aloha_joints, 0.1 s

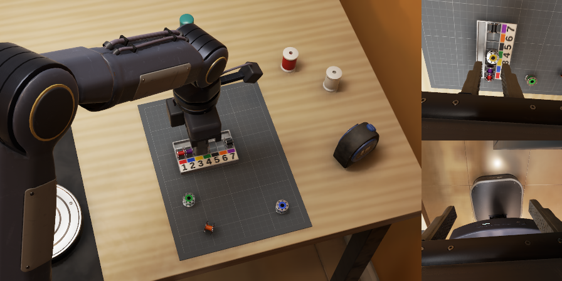R joints -45 26 -3 89 -14 79 47, 376 19 215, 0 0 -100, 0 -100 0, 110. L joints 27 22 -9 93 -15 55 -33, 405 478 52, 1 -1 -100, -9 -100 0, 28. Torso joints 426. Camera 207 -69 1042, 19 47 -86, 94 -35 2
[0.463, 0.377, -0.163, 1.616, -0.261, 0.957, -0.572, 0.26, -0.787, 0.460, -0.046, 1.552, -0.239, 1.379, 0.819, 1.00, 0.426]

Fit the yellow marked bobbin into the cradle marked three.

[0.601, 0.281, -0.093, 1.770, -0.084, 0.696, -0.768, 0.26, -0.787, 0.460, -0.047, 1.551, -0.239, 1.379, 0.818, 1.00, 0.426]
